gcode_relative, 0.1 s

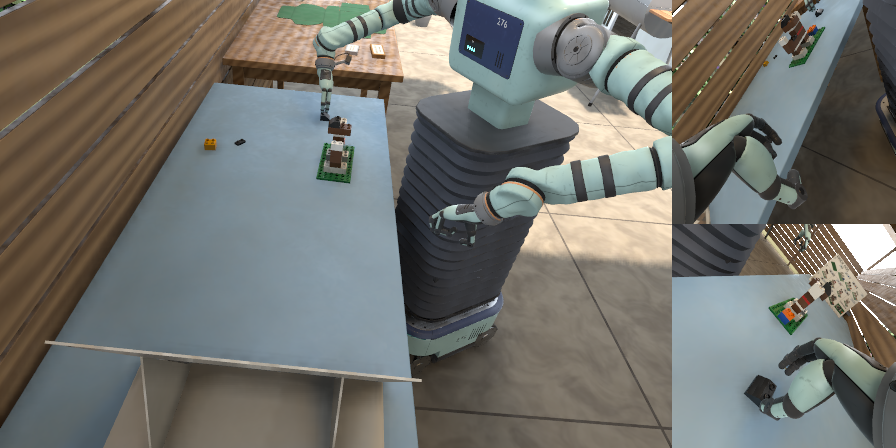R 285 -436 789, 1 0 -100, 46 89 0, 45, tips 12 10 104, 18 68 105, 4 68 105. L 347 299 833, 0 0 -100, -58 82 0, 26, tips 14 -13 91, 13 -66 91, 5 -36 62. Base. Camera 921 790 1448, -39 -66 -65, -89 44 9

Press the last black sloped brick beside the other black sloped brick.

T1 G91 G1 X0.0 Y0.0 Z0.0 A0.0 B0.0 C0.0 S45.9
T2 G91 G1 X0.0 Y0.0 Z0.0 A0.0 B0.0 C0.0 S25.9
